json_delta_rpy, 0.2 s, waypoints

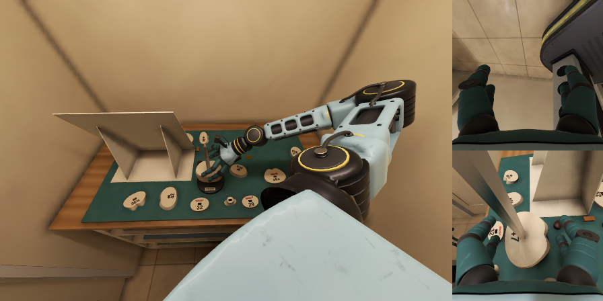R 390 -249 983, 49 61 -62, 72 -69 -10, 98, tips 19 -57 131, 19 57 131, -19 58 131, -19 -58 131. L -79 289 505, -42 -12 -90, 62 -76 -19, 112, tips 19 66 131, 19 -66 131, -19 -66 131, -19 66 131. Base. Head -46 50. Camera 105 -56 1479, 44 -46 -77, -72 -70 0

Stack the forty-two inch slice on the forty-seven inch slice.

{"right": {"position": {"x": -28.6, "y": -27.9, "z": 30.0}, "rotation": {"roll": -0.1, "pitch": -0.2, "yaw": -0.3}, "grip": 0.80, "thumb": {"thumb_x": 0.0, "thumb_y": 4.8, "thumb_z": 0.0}, "index": {"index_x": 0.0, "index_y": -4.0, "index_z": 0.0}, "middle": {"middle_x": 0.0, "middle_y": -4.0, "middle_z": 0.0}, "ring": {"ring_x": 0.0, "ring_y": 4.9, "ring_z": 0.0}}, "left": {"position": {"x": -0.4, "y": 0.1, "z": 0.5}, "rotation": {"roll": 0.1, "pitch": -0.2, "yaw": 0.0}}, "base": {"forward": 0.1, "left": 0.1, "turn_left": 0.0}, "head": {"pan": 0.2, "tilt": 0.0}}
